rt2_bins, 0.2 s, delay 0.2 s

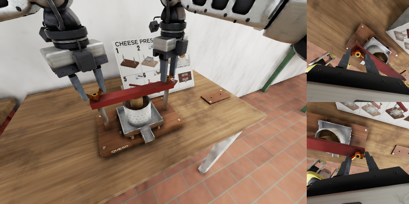R 485 -6 205, 0 0 -100, 83 -56 0, 42. L 365 202 206, 1 0 -100, 80 -59 0, 42. Base. Head 6 41. Camera 124 8 392, 75 8 -66, 10 -99 0

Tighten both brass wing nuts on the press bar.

0 128 128 128 128 128 52 180 128 128 127 128 127 45 180 128 128 128 128 128
